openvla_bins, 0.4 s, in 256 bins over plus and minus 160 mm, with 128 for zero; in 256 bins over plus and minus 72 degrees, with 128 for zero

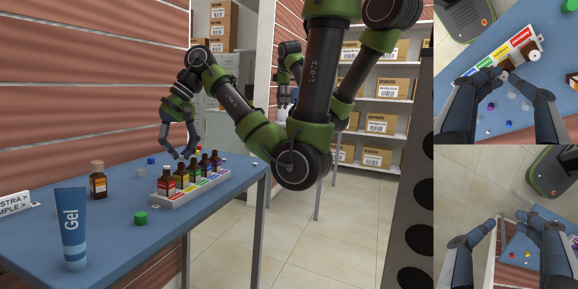R 286 -175 1275, -4 99 14, 4 15 -99, 33, tips 0 -25 146, 12 24 146, -12 24 146. L -96 23 754, 3 97 24, -94 11 -32, 7, tips 0 12 145, 12 -14 146, -12 -11 146. Base. Camera 1091, 4 -98 -22

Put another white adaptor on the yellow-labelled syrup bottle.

128 128 128 128 128 128 67 128 128 128 128 128 128 128 128 128 127 139 130 128 128 128 0 128 128 128 128 128 128 128 128 128 128 128 128
